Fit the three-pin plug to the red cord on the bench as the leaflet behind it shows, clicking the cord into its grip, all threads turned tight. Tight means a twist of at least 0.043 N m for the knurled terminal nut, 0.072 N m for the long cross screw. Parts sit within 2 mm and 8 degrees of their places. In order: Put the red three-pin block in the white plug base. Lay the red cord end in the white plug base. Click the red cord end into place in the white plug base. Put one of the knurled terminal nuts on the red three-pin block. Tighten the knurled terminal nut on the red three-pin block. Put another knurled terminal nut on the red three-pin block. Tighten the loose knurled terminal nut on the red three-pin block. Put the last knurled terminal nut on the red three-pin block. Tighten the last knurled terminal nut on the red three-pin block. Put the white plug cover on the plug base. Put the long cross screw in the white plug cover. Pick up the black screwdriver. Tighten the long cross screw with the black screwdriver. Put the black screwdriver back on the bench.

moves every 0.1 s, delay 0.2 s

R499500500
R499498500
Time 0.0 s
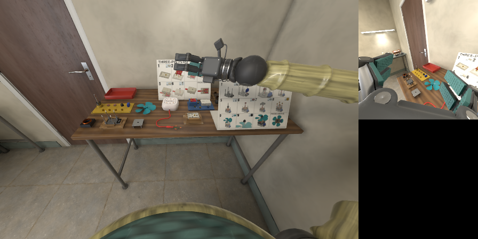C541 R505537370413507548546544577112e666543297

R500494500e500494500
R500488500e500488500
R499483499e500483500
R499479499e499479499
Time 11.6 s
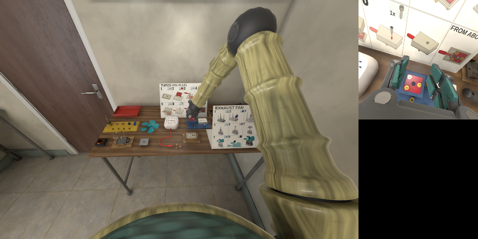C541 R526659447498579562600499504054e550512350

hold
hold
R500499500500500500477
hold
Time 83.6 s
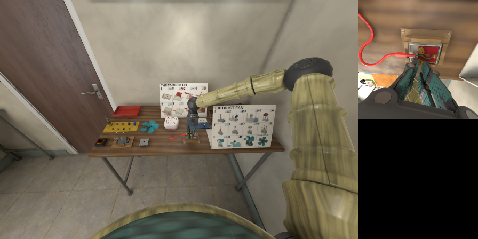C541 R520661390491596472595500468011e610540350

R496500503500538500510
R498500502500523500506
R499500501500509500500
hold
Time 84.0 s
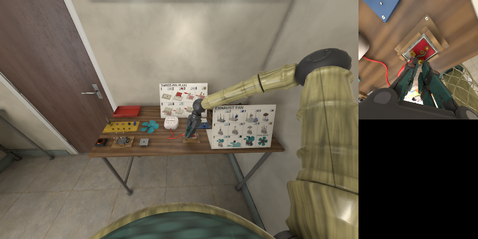C541 R518661392475596486549500413017e612532346

hold
hold
hold
hold
R501498498500480500500
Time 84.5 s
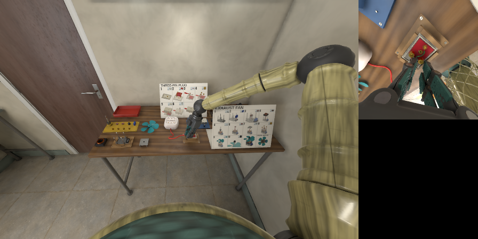C541 R518661392474596488542500409017e612531346

R503497496500460500500
R505498496500449500500
R506499496500445500500
R506499496500442500500
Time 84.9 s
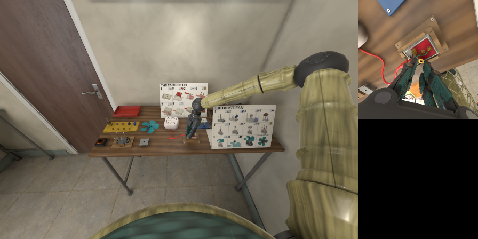C541 R519660391480596479573500432017e613535347

R507499498500441499500
R507500500500440499500
R507500502500440499500
R507501504500440499500
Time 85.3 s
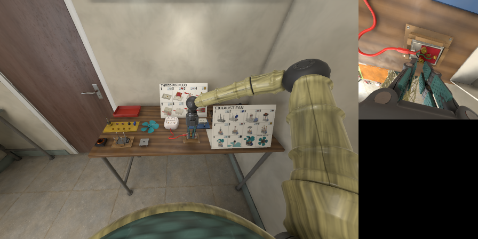C541 R523660390506596472598500522017e607542352

R506501505500441499500
R504502504499451500500
R502501504500464500483
R501501502500480500500
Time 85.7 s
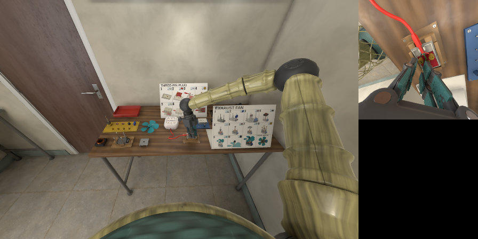C541 R525660392524596484556500583017e603542354

hold
hold
hold
hold
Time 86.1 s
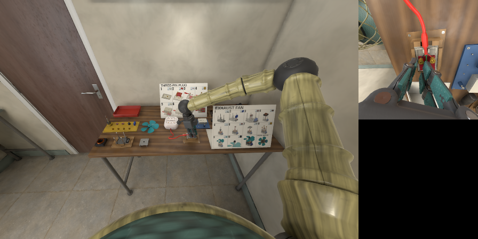C541 R525660393527596490534500594012e602541354

R499500500500502500500
R498500498500518500500
R497500495500537500500
R495500494500550500500
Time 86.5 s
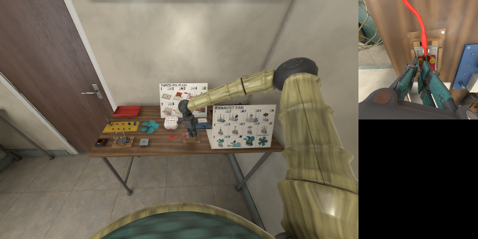C541 R525661393527596488538501592011e602541354

R494500495500556500500
R493500496500559500500
R492500498501560500500
R492500500501560500500
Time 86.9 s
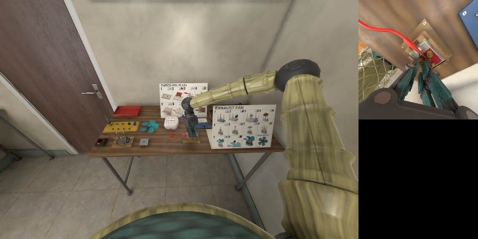C541 R523660390512596473591500542011e604542354

R492500501500560500500
R493500502500558501500
R493501503500556501500
R495501504500548500500
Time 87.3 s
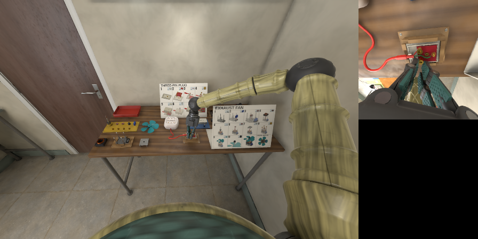C541 R520661391487596474590500456011e610540350

R496500503500537500510
R498500502500522500506
R499500501500509500500
hold
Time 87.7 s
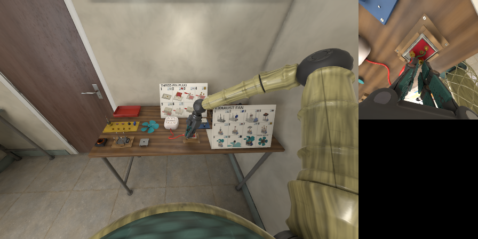C541 R518661392474596487546500411015e613533346

hold
R501499498500485500500
R502497496500466500500
R504498496500453500500
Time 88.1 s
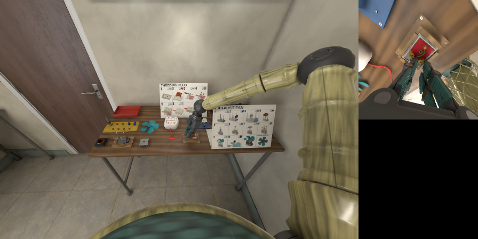C541 R518661392474596487544500410017e613532346

R505499496500446499500
R506500496500443499500
R506499497500441500500
R507499500500440500500
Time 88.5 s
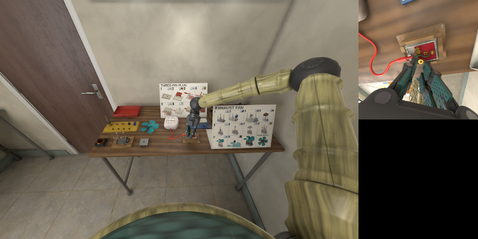C541 R520660390488596473592500461017e612540348

R508500501500440499500
R507501503500440499500
R505501504500440499500
R504501505500447499500
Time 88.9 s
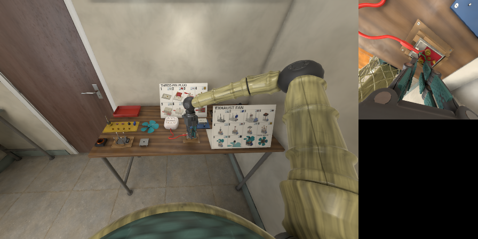C541 R524660390513596474589500546017e606543352

R503501505500460500483
R501501503500475500500
hold
hold
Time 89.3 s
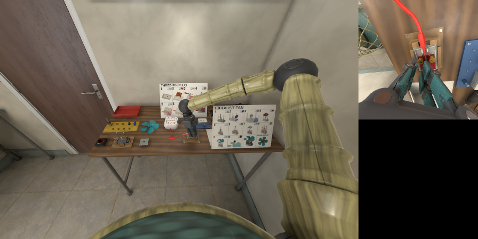C541 R525661393527596489539500592011e602542354

hold
R500500500
R500500500500500500500
hold
hold
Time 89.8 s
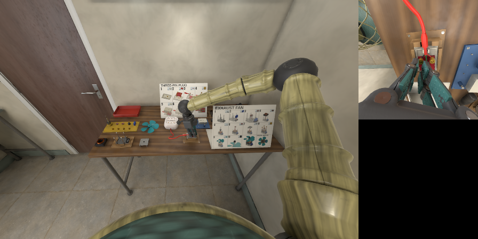C541 R525661393527596490534500594010e602541354

R498500497500520500500
R497500495500540500500
R495500495500552500500
R494500495500557500500
R493500496500560501500
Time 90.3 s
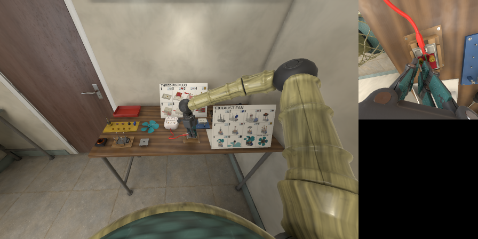C541 R525661392524596483559500580010e602542354

R492501497500560501500
R492501499500560500500
R492501501500559500500
R493501503500558500500
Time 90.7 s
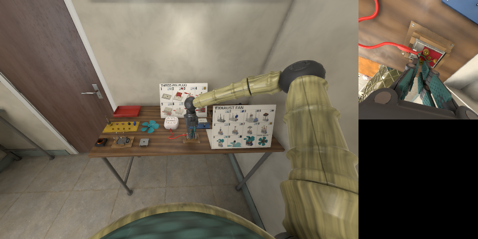C541 R522661390502596471600500507010e608543352

R494501504500555500500
R495501504500546500500
R496501503500536501510
R498501502500521500506
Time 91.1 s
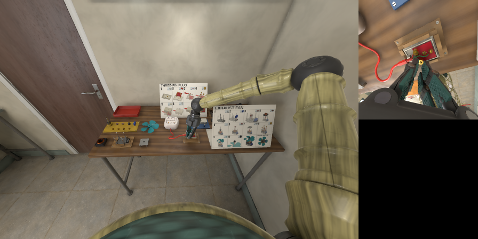C541 R519661392480596479571500429010e613538348

R499501500500508500500
hold
R500499500500499500500
R501498498500484500500
